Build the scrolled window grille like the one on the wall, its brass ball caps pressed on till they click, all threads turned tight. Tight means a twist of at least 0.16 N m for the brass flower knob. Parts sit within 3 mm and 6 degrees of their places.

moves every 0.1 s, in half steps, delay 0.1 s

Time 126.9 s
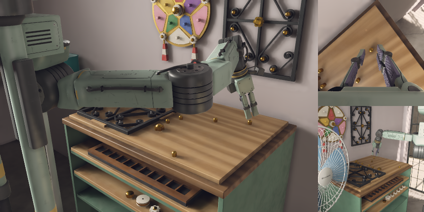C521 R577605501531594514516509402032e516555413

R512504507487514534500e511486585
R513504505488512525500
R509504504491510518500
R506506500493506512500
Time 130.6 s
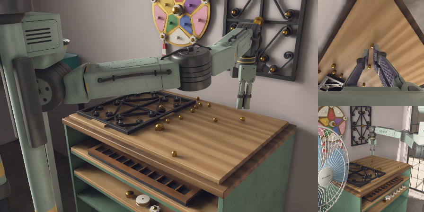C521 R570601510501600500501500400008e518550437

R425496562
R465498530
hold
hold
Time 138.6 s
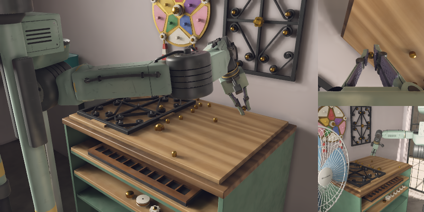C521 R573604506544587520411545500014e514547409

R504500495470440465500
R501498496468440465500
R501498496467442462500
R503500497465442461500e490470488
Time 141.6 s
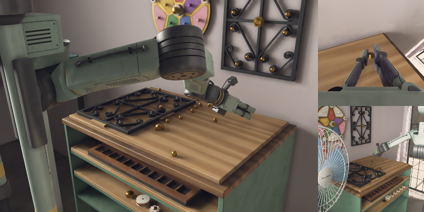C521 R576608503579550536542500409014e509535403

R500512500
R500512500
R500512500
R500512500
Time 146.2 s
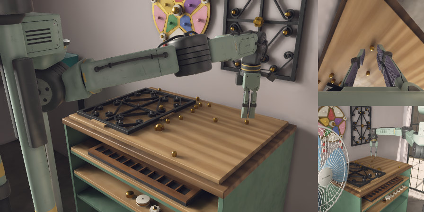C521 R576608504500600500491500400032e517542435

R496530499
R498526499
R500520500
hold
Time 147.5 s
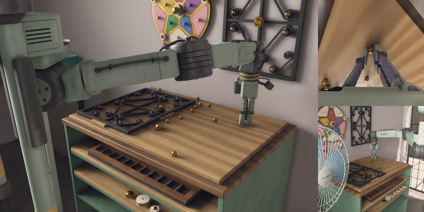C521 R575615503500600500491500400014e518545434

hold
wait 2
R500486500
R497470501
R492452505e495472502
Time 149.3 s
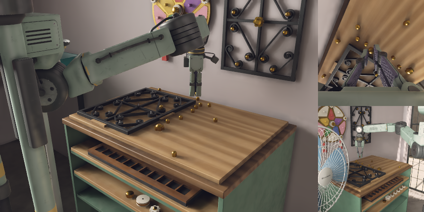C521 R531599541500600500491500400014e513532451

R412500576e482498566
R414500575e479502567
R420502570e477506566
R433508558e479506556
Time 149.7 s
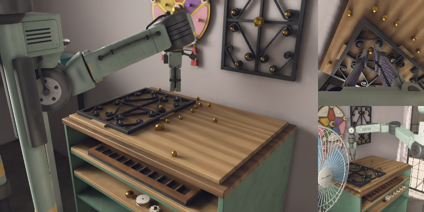C521 R513599557500600500491500400014e509532465

R443516549e480506548
R463526531e488510532
R479532516e497518520
R493528506
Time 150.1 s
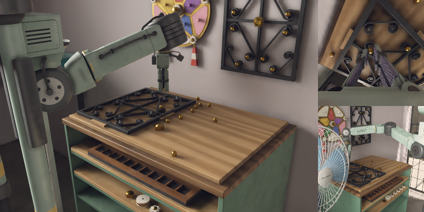C521 R502603566500600500491500400014e505533475

R499522504
R500514500
R500510500
hold
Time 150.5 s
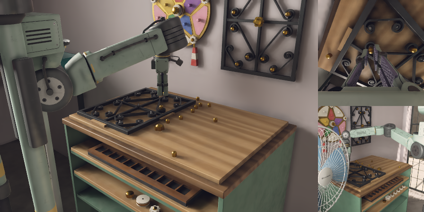C521 R502607566500600500491500400014e505536476

R500502500
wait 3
R500502500
R498506499
R498510499
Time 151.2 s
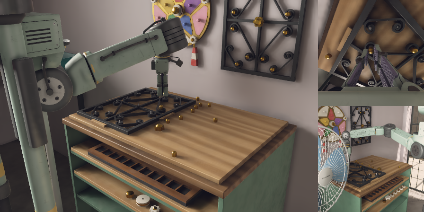C521 R502608566500600500491500400014e505537476

R498510499
R500510500
R500510500
R500508500
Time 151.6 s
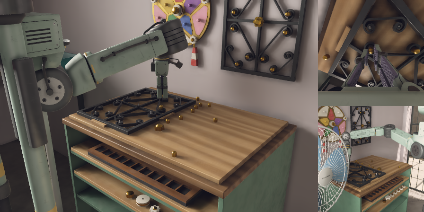C521 R502610566500600500491500400014e506538476

hold
hold
hold
R500502500500500500510
hold
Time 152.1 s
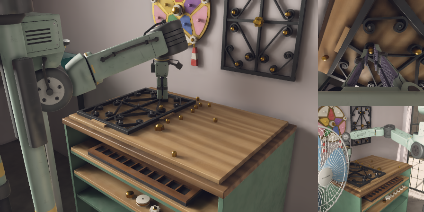C521 R502611566500600500491500400014e506538476

hold
hold
R500496500
R500488500
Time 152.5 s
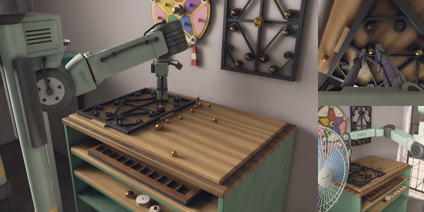C521 R502611566500600500491500400024e506538476

R501478498
R501476496e497482497
R503480493
R504490482
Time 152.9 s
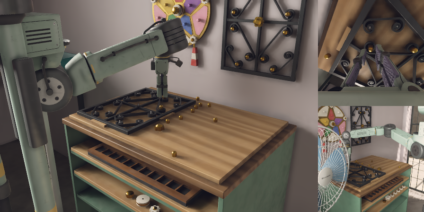C521 R502608566500600500491500400024e506536476

R505498476
R505508481
R504518491
R501526496
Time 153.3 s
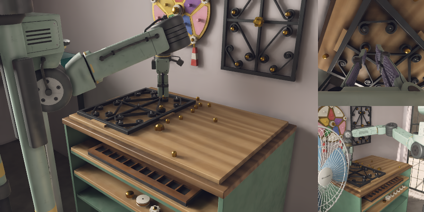C521 R503607562500600500491501400024e507535472

R499530497
R499532497
hold
hold
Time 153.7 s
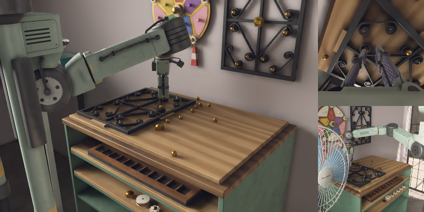C521 R503608562501600503491503400024e508536471

R500530496
R500528496
R498516495
R498502493e496492505
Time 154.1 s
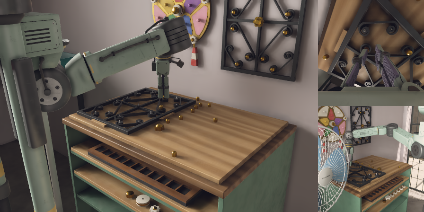C521 R503608562501600503491503400024e508536471

R498478482495504502500e496476492
R501458468496508500500
R528454449501518498500e515482448
R561468435503526499500e527502429
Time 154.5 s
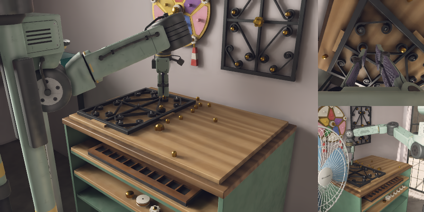C521 R503604559500600501488501401024e508532468

R592486436503536499500e525508428
R606496450503540497500e516504446
R615500468503538497500e509506469
R617502480503534497500e506512489
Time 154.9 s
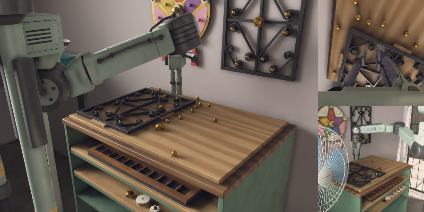C521 R520599546502600503465504407024e512532455

R616508492503530499500e504520508
R604514503503522499500e502526522
R579522513503514499500e499528530
R554532516501508496500e499528532
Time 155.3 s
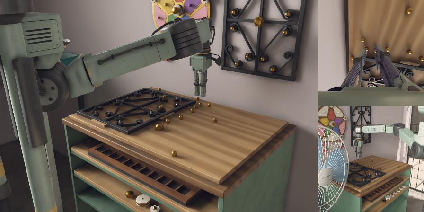C521 R543600544503600504446506416024e513536455

R529532515501504496500e499522521
R510528508e501514509
R501518503
R500510500500500500500
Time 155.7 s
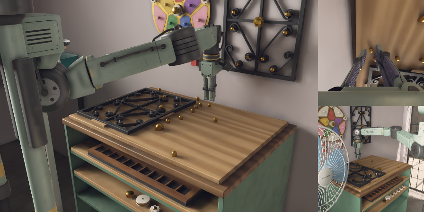C521 R551607546505600505442507419024e513541460

R500506500
hold
hold
hold
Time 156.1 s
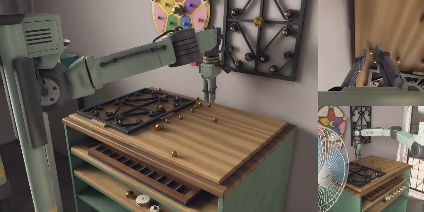C521 R551608546505600505442507419024e513542460

R497506501502512501500
R495516502502522501500
R497524503500518500500
R499526504500508500500
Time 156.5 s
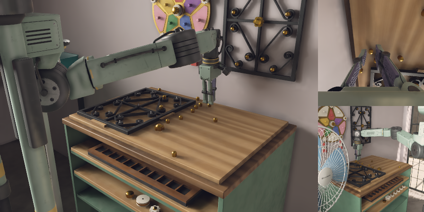C521 R550610547505600505435507425024e514542460

R501522503
R500516500
R500508500
hold
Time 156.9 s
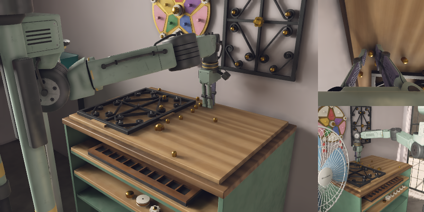C521 R550614547505600505433507426024e514545460

hold
R500500500
hold
hold
R500502500
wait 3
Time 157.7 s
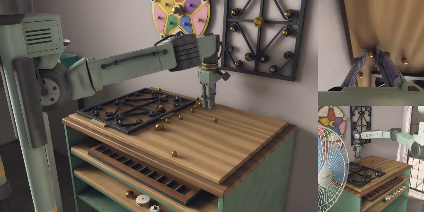C521 R550615547505600505433507426024e514545460

R500500500500500500485
hold
hold
hold
hold
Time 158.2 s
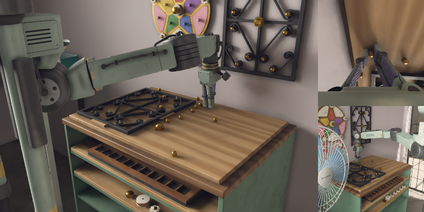C521 R550615547505600505433507426015e514545460

hold
hold
R500500500500500500490
R500494500
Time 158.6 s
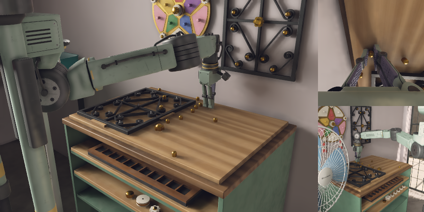C521 R550615547505600505433507426014e514545460

R500484500
R493468495e498476493
R481456489e499466485
R461450490e498460478
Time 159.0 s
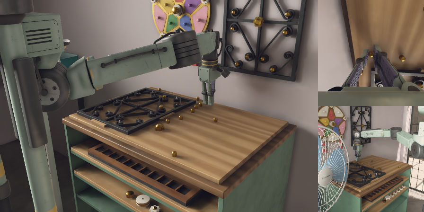C521 R549610546505600505433507426014e514543460

R438452500e496464483
R422462515e493466497
R409476532e491476514
R411490543e488486532
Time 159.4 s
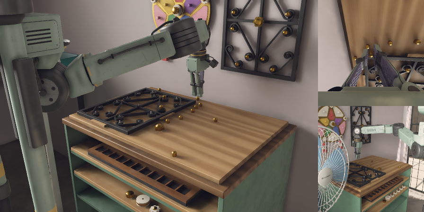C521 R536601547505600505433508426014e513535456

R419498555e485494546
R436504555e484500549
R449510556e485508552
R470518544e488514543
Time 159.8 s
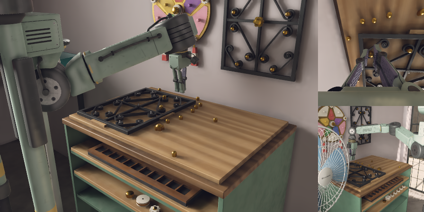C521 R520601558505600505433507426014e510533464

R488524532
R500526517
R502524505
R502516501
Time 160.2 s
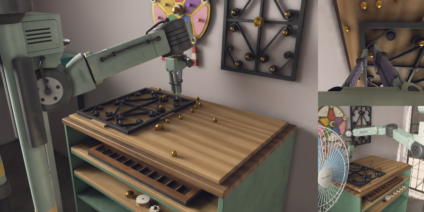C521 R518606564505600505433507426014e508537471

R500510500
R500504500
R500502500
hold
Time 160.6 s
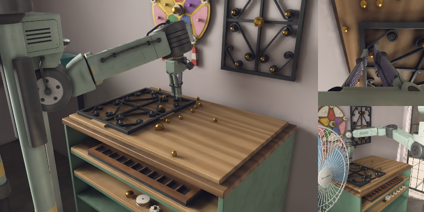C521 R518608564505600505433507426014e508538471

hold
R500504500
R498508499
R498510499
R498510499
R500510500
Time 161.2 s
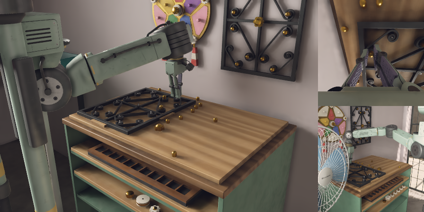C521 R517609564505600505433507426014e509539471

R500510500
R500508500
hold
hold
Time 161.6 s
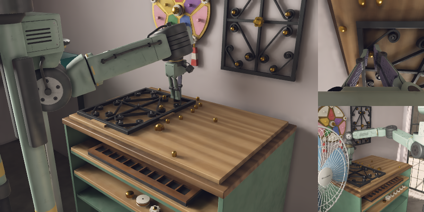C521 R517611564505600505433507426014e509540471

R500502500500500500510
hold
hold
hold
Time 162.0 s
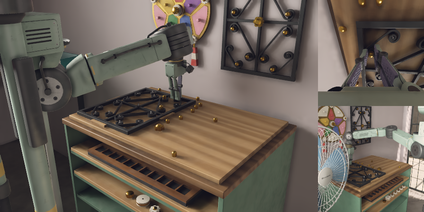C521 R517611564505600505433507426020e509540471

R500494500
R500484500
R498476499e496484500
R499474497e496482500
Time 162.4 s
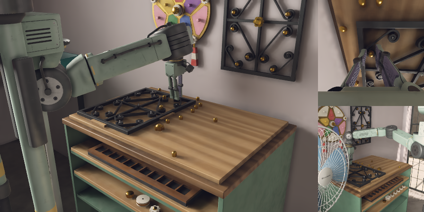C521 R517610564505600505433507426024e509539471

R491482495497500503500e497490503
R480492490490500509500e497498507
R478506490490500509500
R486518492
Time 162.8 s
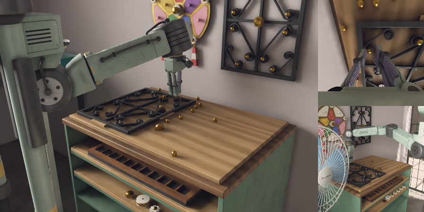C521 R515606563502600503433504426024e508537472

R495524496
R499528497
R501532498497500501500
R499534497
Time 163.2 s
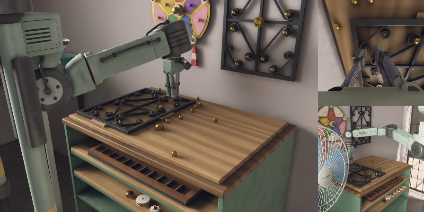C521 R514608562501600502433502426024e508538472

hold
hold
R499518497
R500504496494502504500
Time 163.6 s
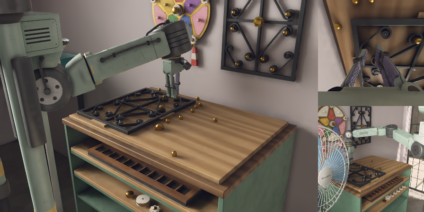C521 R514608563502600502433503426024e508538472

R504484491496516505500e496484499
R510468485497532503500
R523464479499552502500
R533478476500566500500
